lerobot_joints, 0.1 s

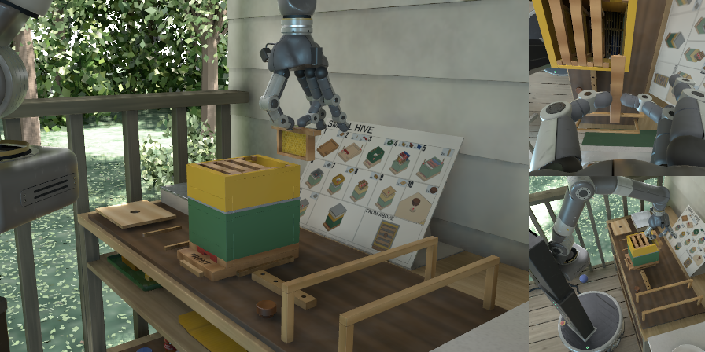R joints 61 26 28 97 -33 71 -12, 488 -348 298, 1 -1 -100, 82 -58 1, 12, tips 0 -20 158, 30 95 176, 0 16 160, -30 103 173. Torso joints 797. Base. Camera -542 -611 445, 93 30 -23, 30 -95 0
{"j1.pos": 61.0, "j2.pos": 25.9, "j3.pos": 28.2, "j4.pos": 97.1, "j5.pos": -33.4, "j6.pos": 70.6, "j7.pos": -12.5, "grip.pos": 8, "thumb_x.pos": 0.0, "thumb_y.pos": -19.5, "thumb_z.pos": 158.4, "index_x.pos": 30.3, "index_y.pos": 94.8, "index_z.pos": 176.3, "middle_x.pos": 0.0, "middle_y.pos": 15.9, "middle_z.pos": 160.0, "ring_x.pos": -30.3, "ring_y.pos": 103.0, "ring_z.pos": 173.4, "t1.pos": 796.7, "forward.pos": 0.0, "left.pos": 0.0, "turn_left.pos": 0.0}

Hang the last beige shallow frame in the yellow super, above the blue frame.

{"j1.pos": 56.9, "j2.pos": 24.8, "j3.pos": 28.9, "j4.pos": 97.0, "j5.pos": -33.0, "j6.pos": 72.3, "j7.pos": -8.7, "grip.pos": 0, "thumb_x.pos": 0.0, "thumb_y.pos": -11.6, "thumb_z.pos": 154.2, "index_x.pos": 30.3, "index_y.pos": 94.7, "index_z.pos": 176.4, "middle_x.pos": 0.0, "middle_y.pos": 4.0, "middle_z.pos": 154.0, "ring_x.pos": -30.3, "ring_y.pos": 108.0, "ring_z.pos": 169.5, "t1.pos": 796.7, "forward.pos": 0.2, "left.pos": 0.0, "turn_left.pos": 0.0}
